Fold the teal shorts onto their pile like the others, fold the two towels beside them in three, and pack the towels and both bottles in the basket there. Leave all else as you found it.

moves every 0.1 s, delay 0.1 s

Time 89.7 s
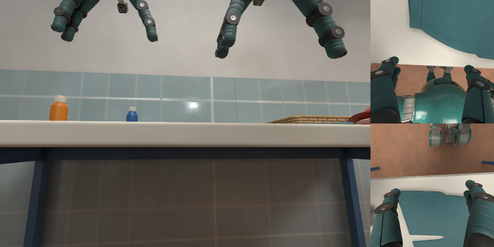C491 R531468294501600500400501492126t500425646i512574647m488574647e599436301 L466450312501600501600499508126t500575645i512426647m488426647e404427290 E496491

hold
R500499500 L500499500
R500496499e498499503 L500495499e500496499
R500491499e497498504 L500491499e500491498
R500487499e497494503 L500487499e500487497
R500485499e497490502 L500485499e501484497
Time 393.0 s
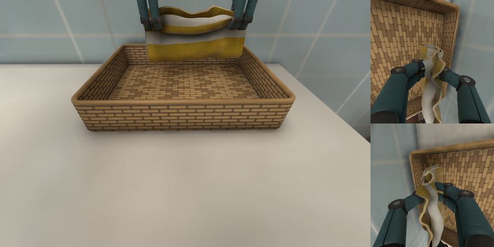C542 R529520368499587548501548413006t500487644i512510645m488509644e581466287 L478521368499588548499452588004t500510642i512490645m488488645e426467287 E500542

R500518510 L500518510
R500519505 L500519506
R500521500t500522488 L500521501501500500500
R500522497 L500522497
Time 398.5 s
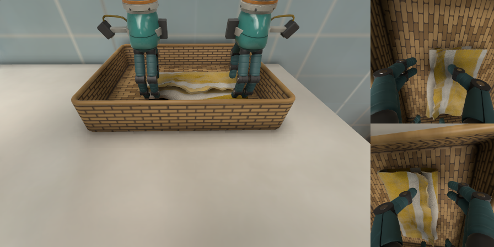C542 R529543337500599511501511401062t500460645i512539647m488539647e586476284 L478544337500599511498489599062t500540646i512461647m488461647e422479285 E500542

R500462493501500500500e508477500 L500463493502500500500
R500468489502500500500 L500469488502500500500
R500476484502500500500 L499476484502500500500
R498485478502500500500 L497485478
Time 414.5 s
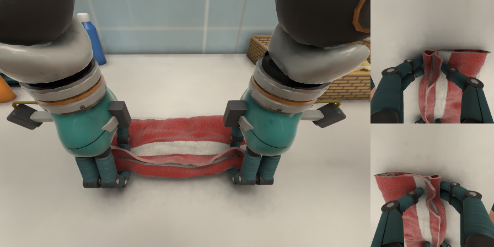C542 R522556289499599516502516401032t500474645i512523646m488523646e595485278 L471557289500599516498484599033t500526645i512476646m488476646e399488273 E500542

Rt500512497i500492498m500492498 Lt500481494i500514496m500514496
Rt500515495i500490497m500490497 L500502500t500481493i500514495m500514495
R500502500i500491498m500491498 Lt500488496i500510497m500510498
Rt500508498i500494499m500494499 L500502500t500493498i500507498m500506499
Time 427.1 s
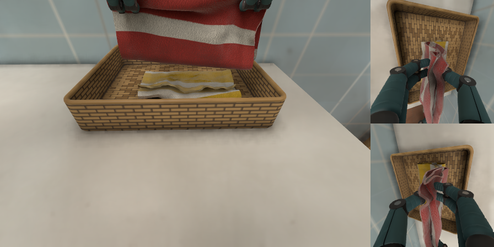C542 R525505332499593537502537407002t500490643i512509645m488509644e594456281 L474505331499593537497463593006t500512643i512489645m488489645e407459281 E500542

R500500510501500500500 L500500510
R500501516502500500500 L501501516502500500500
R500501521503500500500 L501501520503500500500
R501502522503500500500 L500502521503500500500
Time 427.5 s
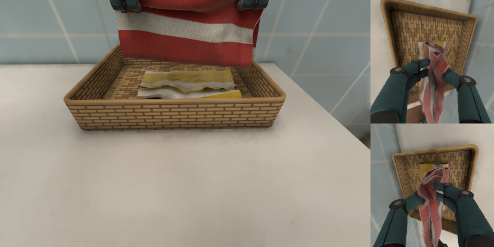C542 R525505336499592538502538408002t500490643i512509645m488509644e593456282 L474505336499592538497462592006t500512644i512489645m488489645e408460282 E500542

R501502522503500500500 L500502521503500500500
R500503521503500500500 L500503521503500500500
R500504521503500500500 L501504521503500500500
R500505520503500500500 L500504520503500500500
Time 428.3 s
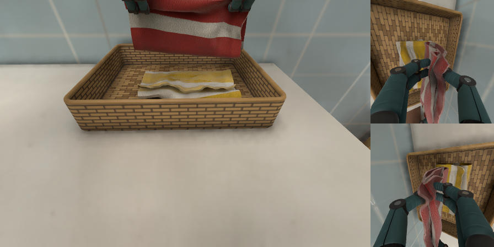C542 R525508356499589546502546411002t500490643i512509645m488509644e585460285 L474509355499589546498454589006t500512644i512489645m488489645e416462285 E500542

R500507520503500500500 L500507521503500500500
R500509521 L500509522503500500500
R501511522503500500500 L500510523503500500500
R500512521 L500512521503500500500
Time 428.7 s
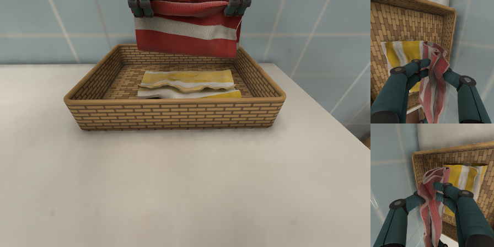C542 R525512365499587549502549413002t500490643i512509645m488509644e580463287 L474513364498587549498451587006t500513644i512489645m488489645e421465286 E500542

R500514519503500500500 L500513519503500500500
R500514515503500500500 L500514515503500499500
R500516510503500500500 L500516511503500499500
R500518504 L499518505
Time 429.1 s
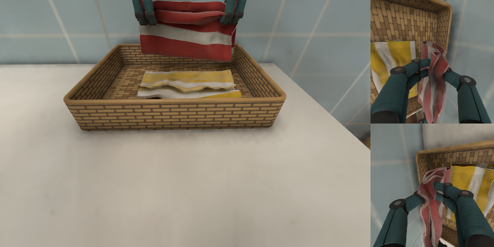C542 R525517372499586551502551414002t500490643i512509645m488509644e576466288 L474518371499586551498449586006t500513644i512490645m488490645e425467287 E500542

R500520500 L500520500
R500519497 L500520497
R500518494 L500518494
R500515488499500500500 L500514488499500500500
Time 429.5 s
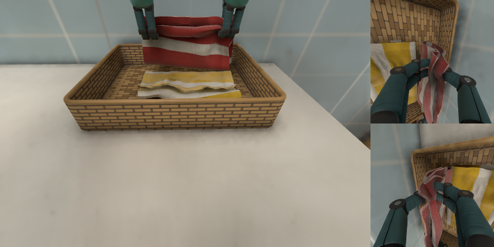C542 R525526372499585553501553415002t500490643i512509645m488509644e576471287 L474527372499585553498447585006t500513644i512490645m488490645e424473286 E500542

R500512483498500500500 L500512483
R501510480498500500500 L500511480498500500500
R501511479497500500500e511500497 L499511479497500500500
R500511481497500500500 L500512480497500500500
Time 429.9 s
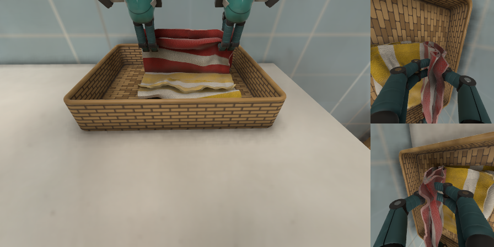C542 R525531365499586551502551414002t500490643i512509645m488509644e581473286 L474532364499586551498449586006t500513644i512490645m488490645e420475285 E500542

R499512483497500500500 L500513482497500500500
R500514483496500500500 L500513483497500500500
R501513483496500500500 L500513484496500500500
R501513484496500500500 L500513484496500500500
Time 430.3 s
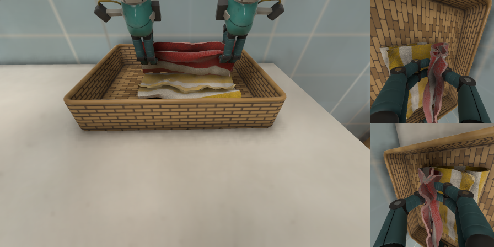C542 R525536358499588547502547412002t500490643i512509645m488509644e583474285 L474537357499588547498453588006t500513644i512489645m488489645e417477284 E500542

R500514485496500500500 L500515484495500500500
R500516485495500500500 L500516485495500500500
R500515486495500500500 L500514486496500500500
R500512489496500500500 L500512489496500500500
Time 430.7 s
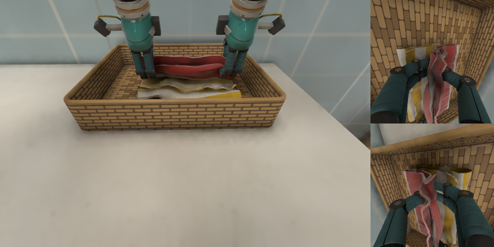C542 R525543350499592540502540408002t500490643i512509645m488509644e585477284 L474544349499591541498459591006t500512644i512489645m488489645e416481282 E500542

R500509492 L499509492
R500505495499500500500i500484493 L500505496
L500501499
hold
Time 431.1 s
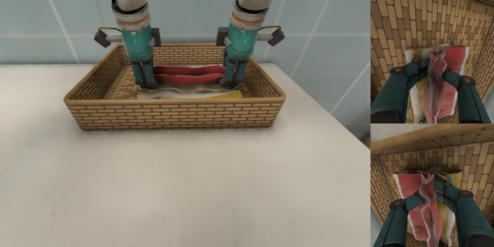C542 R525547347499593538502538407002t500490643i512509645m488509644e586478284 L474548346499593538498462593006t500512644i512489645m488489645e415482282 E500542

Rt500520489
L500500500499500500500
hold
R500500500499500500500t500518491i500486494m500486494 L500499500499500500500t500480489i500516493m500516493
R500500500498500500500t500515493i500489495m500489496 L500499500498500500500t500482491i500514494m500514494
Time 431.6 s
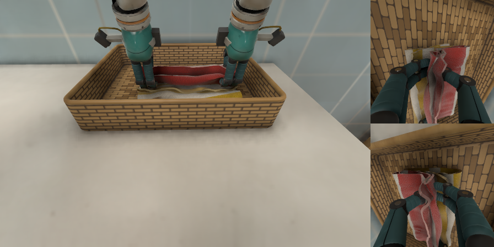C542 R525547347499593537502537407002t500490643i512509645m488509644e586478283 L474548346499593537498463593006t500512644i512489645m488489645e415482282 E500542

R500500500498500500500t500513494i500490496m500490496 L500500499498500500500t500483492m500513495
R500500499497499500500t500509496i500493497m500493497 L500500499498500500500t500487495i500510497m500509497
Rt500499500i500502500m500502500 L500500498497500500500t500498500i500501500m500501500
R500499499498500500500t500493502i500507501m500507502 L500499498497500500500t500505501i500495501m500495501
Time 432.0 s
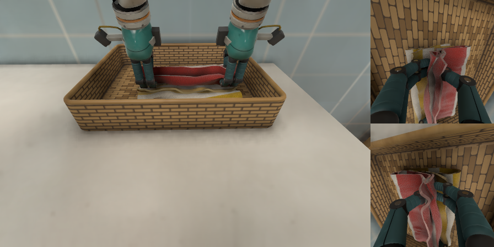C542 R525547347499594534503534406003t500490643i512510645m488510645e585478284 L474548346499594534498466594007t500513644i512488646m488488646e416482282 E500542

R500500498497500499500t500491502i500508501m500508502 L500500498498500500500t500507501i500493501m500493501
R500500497497500499500t500489502i500509501m500509501 L500500498498500500500t500509501i500492500m500492500
R500500497498500500500t500493501i500505500m500506500 L500500497497500500500
R500500497498500500500t500495500i500505500m500505500 L500499497497500500500t500505500i500495500m500495500
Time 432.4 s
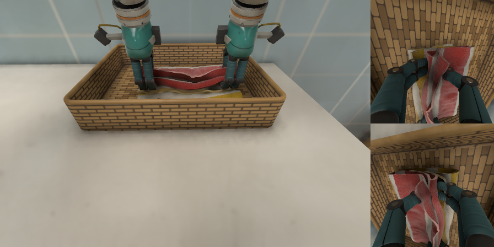C542 R525547346500595530503530405022t500479646i512519647m488519647e584478284 L474548345499595530498470595023t500521646i512481647m488481646e417481283 E500542

R500500497497500500500t500497500i500504500m500504500 L500500497498500500500t500503500i500496500m500496500
R500500497t500496500i500505500m500504500 L500500497498500500500t500503500i500496500m500496500
R500499497498500500500i500504500m500504500 L500500496497500500500t500504500i500496500m500496500
R501500496497500500500t500495500i500505500m500505500 L500500496497500500500t500504500i500496500m500496500
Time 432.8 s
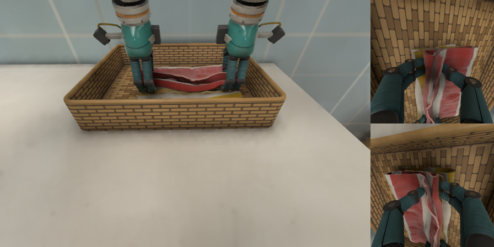C542 R525547344499596527503527404032t500475646i512524646m488524647e584478284 L474548343499596527498473596032t500525646i512476647m488476646e417481283 E500542

R500500496497500500500 L500500496497500500500t500504500m500496500
R500500496496500500500t500496500i500504500m500504500 L500500496497500500500t500504500i500496500m500496500
R500499495495500500500t500497500i500504500m500503500 L500499495496500500500i500496500m500496500
R500499494495500500500t500496500i500504500m500504500 L500499494495500500500t500504500i500496500m500496500
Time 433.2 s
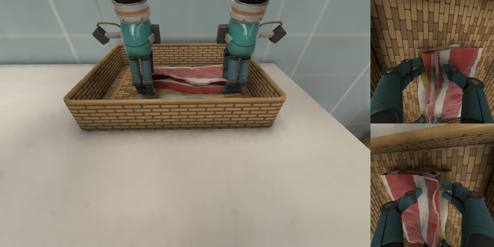C542 R525546342499598522503522402041t500470646i512529647m488529647e583477285 L474548341499598522498478598042t500530646i512472647m488471647e417481283 E500542

R500499493495500500500i500504500m500504500 L500499493494500500500i500496500m500496500
R500499492495501500500t500496500i500503500m500504500 L500499492494500500500t500504500i500496500
R500499491495501500500t500496500i500503500m500504500 L500498492495500500500t500504500i500496500m500497500
R500499493496500500500t500497500 L500498493496500500500
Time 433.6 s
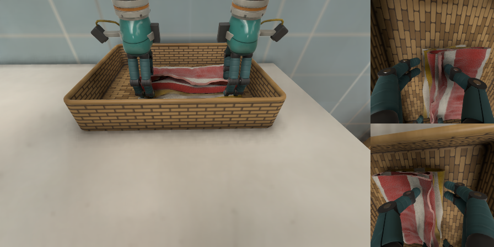C542 R525546339500599515503515401048t500467646i512532647m488532647e583477285 L474547338500599515498485599049t500533646i512468647m488468647e418481283 E500542

R500499495497500500500i500502500 L500499494497500500500t500501500m500498500
R500499497498500500500
R500500499
hold
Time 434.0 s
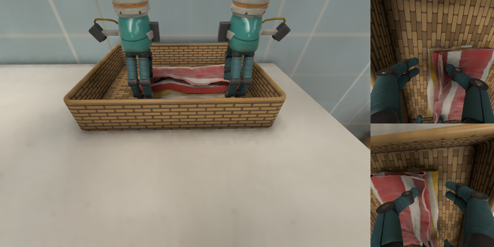C542 R525546337500599510503510401053t500464646i512534647m488535647e583477285 L475547336500599510498490599054t500536646i512465647m488466646e418481283 E500542

hold
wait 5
R500493498 L500493498
R500484496t500499500i500502500m500501500 L500484497t500501500i500499500m500498500
R500474497501502501500 L500475495499500500500
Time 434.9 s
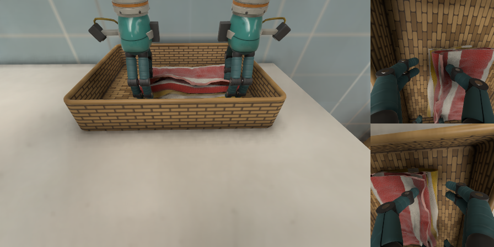C542 R525544336500599510503510401054t500464646i512535647m488535647e584476285 L474545335500599510498490599054t500536646i512465647m488465646e417479283 E500542

R500469499501505502500t500496500i500504500m500504500 L501470493t500504500i500496500m500496500
R499467503502508504500 L501467492498499500500
R498468507503511505500t500496500i500503500m500504500 L501468491498499500500t500504500i500496500m500497500
R498475509504512506500i500503500m500503500 L500475491498500500500i500497500m500497500
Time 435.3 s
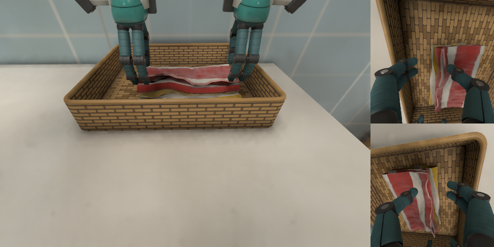C542 R525530337496599513493513401060t500461646i512538646m488538647e587470284 L475531333500600508497492600060t500539646i512462647m488462646e415472284 E500542

R499482509504513507500t500498500e506492498 L500482491498500500500
R498486509504514508500e507494498 L500487491498500500500
R498487508505514508500t500498500i500502500m500502500 L500488492t500501500i500499500
R499489508505515507500 L500490492499500500500i500499500m500499500
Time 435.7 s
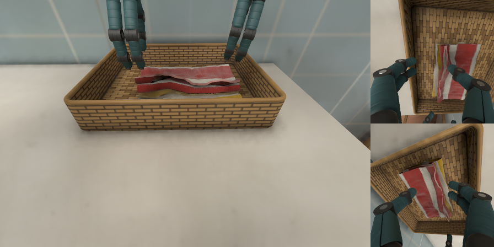C542 R524522341489597521472517406064t500459646i512540646m488540647e590467284 L475524329500600506497494600064t500541646i512460647m488460646e414469284 E500542

R499488508505515507500t500498500i500502500m500502500 L500489492499500500500t500501500
R498489508504514508500 L500490492
R498491508504514508500 L501491492498500500500t500502500i500499500m500499500
R498491509505515507500m500501500 L500492492
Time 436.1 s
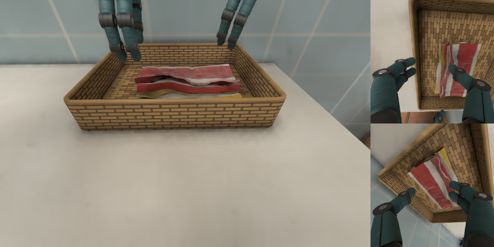C542 R523517345484594530450518416068t500457646i512542646m488542647e592467283 L475519325500600505497495600065t500542646i512459647m488459646e413467284 E500542

R498492509505515507500t500499500i500501500m500502500 L500492492t500501500i500499500m500499500
R498493508505515508500 L500493492499500500500
R498493508505514508500t500498500i500502500 L500493492t500501500i500498500m500498500
R498493509505514507500 L500494492499500500500
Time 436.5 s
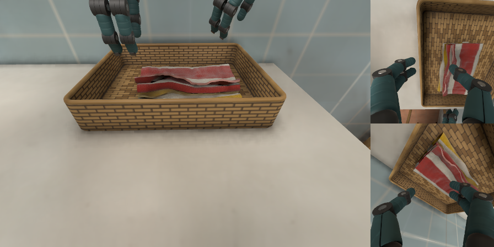C542 R522514349482590540430517431070t500456646i512542646m488543647e593468282 L475516322500600503497497600067t500543646i512459647m488459646e411466283 E500542

R498494509504515507500m500501500 L500494493i500499500m500499500
R498496509504515508500i500501500 L500495493499500500500
R498496509505514508500t500499500i500501500m500501500 L500496492t500501500i500499500m500499500
R498496509505514507500m500501500 L500497492499500500500
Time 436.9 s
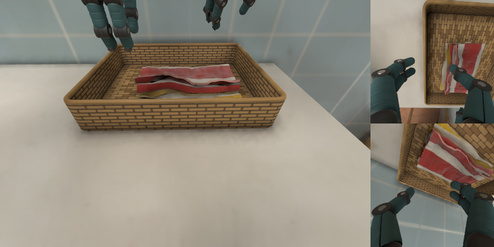C542 R522511352482586548416512447072t500455646i512544646m488544647e593469282 L475513319500600502497498600069t500544646i512458647m488458646e411465283 E500542

R497497509505515507500t500498500i500502500m500502500 L500497493498500501500
R497498510505515507500 L500498493
R498499510505514507500 L500499493499500500500t500501500i500499500m500499500
R499499507504511506500 L500500495
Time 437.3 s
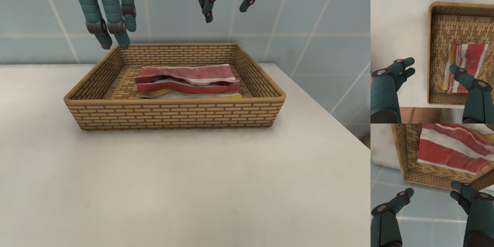C542 R521510357485580558406506468075t500453646i512545646m488545647e591472282 L475512315499600501497499600070t500544646i512457647m488457646e410464283 E500542

R499500505503508504500 L500500496
R499500503501504502500
hold
hold
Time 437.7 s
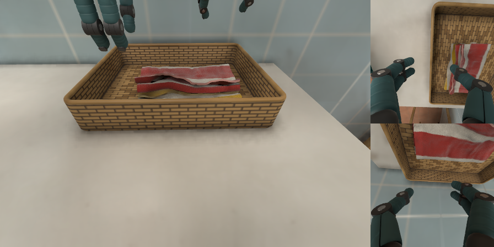C542 R520510359487577563402500480075t500453646i512546646m488546647e590474283 L475512313500600500497500600072t500545646i512456647m488456646e409464282 E500542

hold
hold
B500502500
B500503500
B500505500
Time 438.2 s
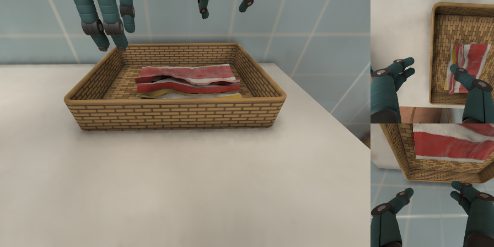C542 R520510359487577563402500480075t500453646i512546646m488546647e590474283 L475512314500600500497500600072t500545646i512456647m488456646e409464282 E500542

B500506500
B500508500
B500509500
B500511500
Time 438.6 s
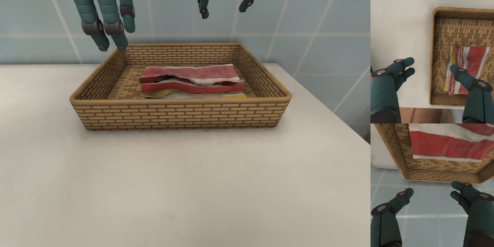C542 R520510359487577563402500480075t500453646i512546646m488546647e590474283 L475512314500600500497500600072t500545646i512456647m488456646e409464282 E500542

B500512500
B500514500
B500515500
B500516500
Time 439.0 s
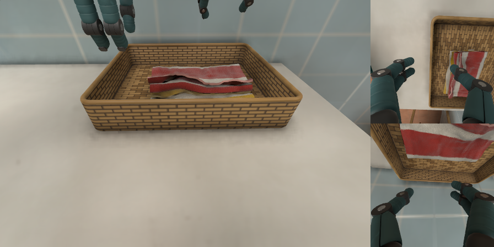C542 R520510359487577563402500480075t500453646i512546646m488546647e590474283 L475512314500600500497500600072t500545646i512456647m488456646e409464282 E500542

B500518500
B500520500
B500521500
B500522500
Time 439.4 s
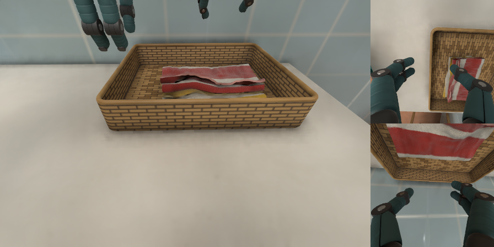C542 R520510359487577563402500480075t500453646i512546646m488546647e590474283 L475512314500600500497500600072t500545646i512456647m488456646e410464282 E500542

B499523500
B499524500
B500526500
B500527499
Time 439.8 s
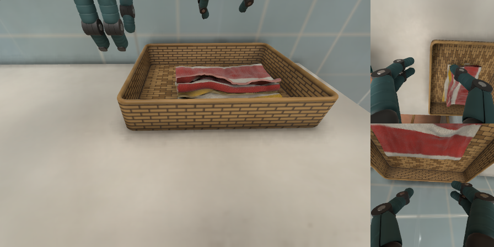C542 R520510359487577563402500480075t500453646i512546646m488546647e590474283 L475512314500600500497500600072t500545646i512456647m488456646e409464283 E500542

B500528499
B500529500
B500531500
B500532500
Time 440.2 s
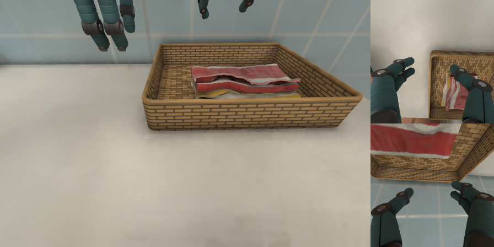C542 R520510359487577563402500480075t500453646i512546646m488546647e590474283 L475512314500600500497500600072t500545646i512456647m488456646e409464282 E500542

B500532500
B500533500
B500534500
B500535500
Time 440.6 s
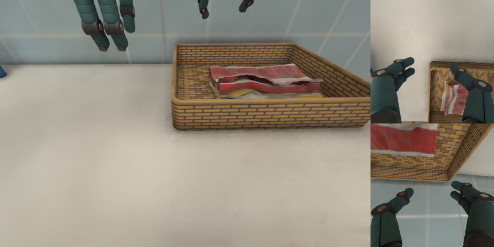C542 R520510359487577563402500480075t500453646i512546646m488546647e590474283 L475512314500600500497500600072t500545646i512456647m488456646e409464282 E500542

B500536500
B499537500
B499537500
B500538500
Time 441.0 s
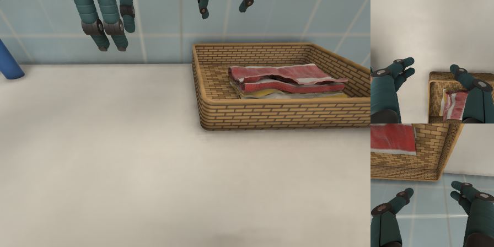C542 R520510359487577563402500480075t500453646i512546646m488546647e590474283 L475512314500600500497500600072t500545646i512456647m488456646e410464282 E500542

B500538499
B500539499
B500540500
B500540500
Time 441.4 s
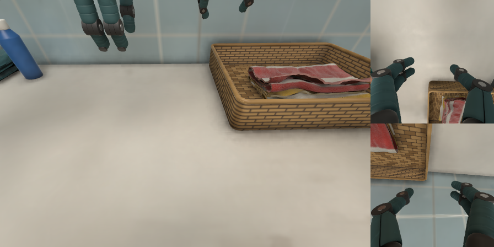C542 R520510359487577563402500480075t500453646i512546646m488546647e590474283 L475512314500600500497500600072t500545646i512456647m488456646e409464282 E500542

B500540500
B500540500
B500541500
B500541500
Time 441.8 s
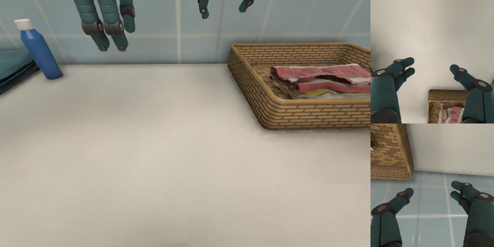C542 R520510359487577563402500480075t500453646i512546646m488546647e592474283 L475512314500600500497500600072t500545646i512456647m488456646e412464282 E500542

B499541500
B499541500
B500541500
B500541499
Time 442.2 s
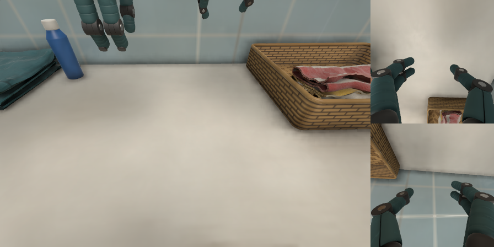C542 R520510359487577563402500480075t500453646i512546646m488546647e592474283 L475512314500600500497500600072t500545646i512456647m488456646e412464283 E500542

B500540499
B500540500
B500540500
B500540500
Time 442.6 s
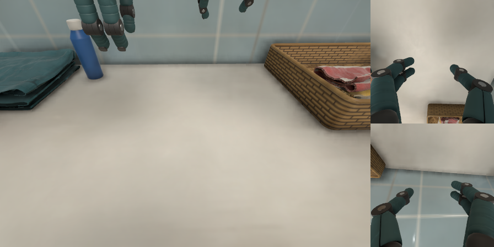C542 R520510359487577563402500480075t500453646i512546646m488546647e592474283 L475512314500600500497500600072t500545646i512456647m488456646e412464282 E500542

B500540500
B500540500
B499539500
B499538500
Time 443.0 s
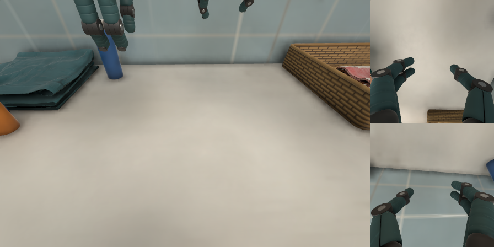C542 R520510359487577563402500480075t500453646i512546646m488546647e590474283 L475512314500600500497500600072t500545646i512456647m488456646e410464282 E500542

B500538500
B500537500
B500536500
B500536499
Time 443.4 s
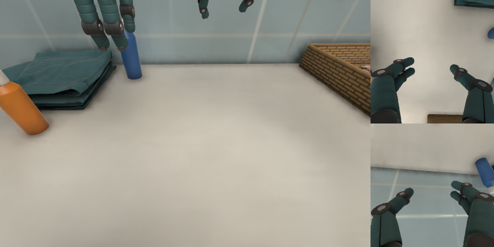C542 R520510359487577563402500480075t500453646i512546646m488546647e590474283 L475512314500600500497500600072t500545646i512456647m488456646e410464282 E500542

B500535499
B500534500
B500533500
B500532500
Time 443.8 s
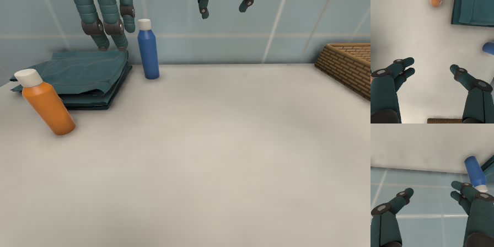C542 R520510359487577563402500480075t500453646i512546646m488546647e590474283 L475512314500600500497500600072t500545646i512456647m488456646e410464282 E500542

B500531500
B500530500
B499529500
B499528500
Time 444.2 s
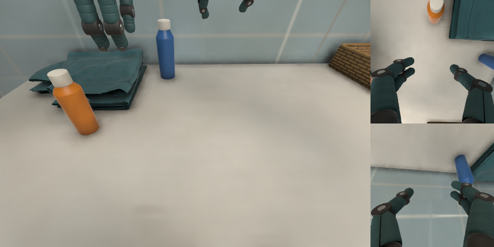C542 R520510359487577563402500480075t500453646i512546646m488546647e591474283 L475512314500600500497500600072t500545646i512456647m488456646e411464282 E500542

B500526500
B500525500
B500524500
B500523500
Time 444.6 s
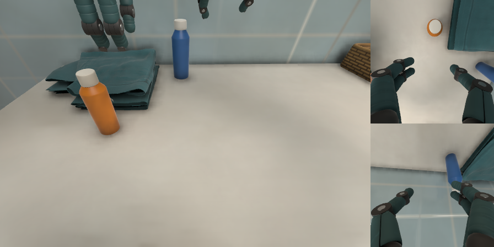C542 R520510359487577563402500480075t500453646i512546646m488546647e591474283 L475512314500600500497500600072t500545646i512456647m488456646e411464282 E500542

B500522500
B500521500
B500519500
B500517500
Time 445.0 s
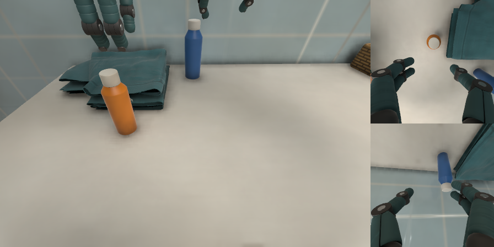C542 R520510359487577563402500480075t500453646i512546646m488546647e590474283 L475512314500600500497500600072t500545646i512456647m488456646e410464282 E500542

B500516499
B500515499
B500513500
B500511500
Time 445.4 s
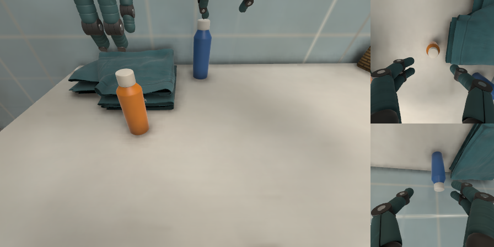C542 R520510359487577563402500480075t500453646i512546646m488546647e590474283 L475512314500600500497500600072t500545646i512456647m488456646e410464282 E500542

R501500500 B500510500
B500509500
B500507500
B500506500
